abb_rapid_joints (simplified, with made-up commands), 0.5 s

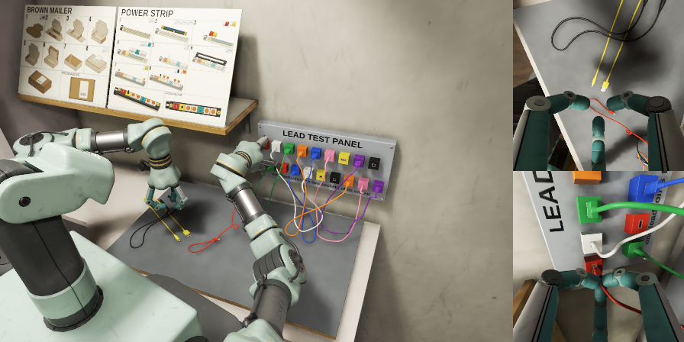R joints 63 -17 -52 69 12 -76 -77, 705 198 250, 92 26 -28, -37 47 -80, 4, tips 0 -6 128, 6 10 134, -9 9 133. L joints 101 63 -99 110 -120 108 44, 446 349 141, 0 0 -100, 85 53 0, 27, tips 0 21 132, 19 -11 133, -19 -11 133. Torso joints 326. Base. Camera -53 -350 799, 66 50 -56, 57 -82 -6
T_ROB_R: MoveAbsJ [63.0,-16.6,-51.8,69.2,11.7,-76.0,-76.6], v10, fine, tool0;
T_ROB_R: g_MoveTo 4.3;
T_ROB_R: Set_thumb [0.0,-5.7,127.9];
T_ROB_R: Set_index [6.2,10.1,133.9];
T_ROB_R: Set_middle [-9.0,9.2,133.5];
T_ROB_L: MoveAbsJ [100.6,62.8,-98.6,110.2,-120.0,108.4,44.2], v10, fine, tool0;
T_ROB_L: g_MoveTo 27.3;
T_ROB_L: Set_thumb [0.0,21.4,132.4];
T_ROB_L: Set_index [19.1,-10.8,132.9];
T_ROB_L: Set_middle [-18.7,-10.8,132.6];
Set_torso [326.4];
Set_base [0.0,0.0,0.0];

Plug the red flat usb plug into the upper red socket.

T_ROB_R: MoveAbsJ [62.4,-16.5,-51.7,70.1,11.4,-77.3,-76.2], v10, fine, tool0;
T_ROB_R: g_MoveTo 13.2;
T_ROB_R: Set_thumb [0.0,8.0,118.6];
T_ROB_R: Set_index [-15.7,-8.6,107.0];
T_ROB_R: Set_middle [14.9,-8.3,107.2];
T_ROB_L: MoveAbsJ [100.8,63.0,-98.5,110.7,-120.0,108.5,44.5], v10, fine, tool0;
T_ROB_L: g_MoveTo 27.4;
T_ROB_L: Set_thumb [0.0,20.8,131.8];
T_ROB_L: Set_index [19.0,-10.8,133.0];
T_ROB_L: Set_middle [-18.5,-10.8,132.6];
Set_base [-0.2,0.0,0.0];
